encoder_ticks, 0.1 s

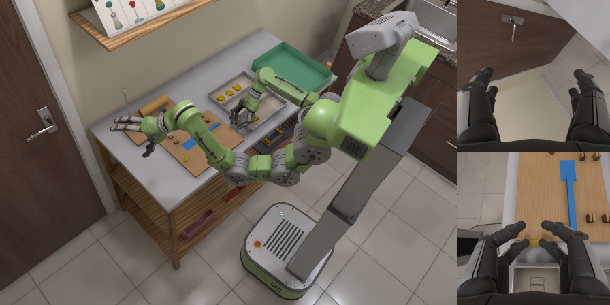R joints -5 -28 85 38 70 -107 45, 483 -17 934, 5 59 -80, 100 -8 0, 25, tips 18 -20 146, 18 20 147, -18 16 148, -18 -15 148. L joints 30 17 42 91 137 124 134, 590 493 1218, 66 38 -65, -58 -29 -76, 126, tips 18 74 147, 18 -74 147, -18 -74 147, -18 74 147. Torso joints 768. Base. Camera -69 919 2190, 31 -50 -81, -78 -62 8
1995,1730,3013,2486,2846,827,2558,25,18,-20,146,18,20,147,-18,16,148,-18,-15,148,2391,2238,2525,3085,3604,3461,3577,126,18,74,147,18,-74,147,-18,-74,147,-18,74,147,768,0,0,2048

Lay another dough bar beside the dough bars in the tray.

2064,1717,3025,2480,2872,781,2532,24,18,-20,146,18,20,147,-18,10,146,-18,-10,146,2391,2238,2525,3085,3604,3461,3578,126,18,74,147,18,-74,147,-18,-74,147,-18,74,147,768,0,0,2048
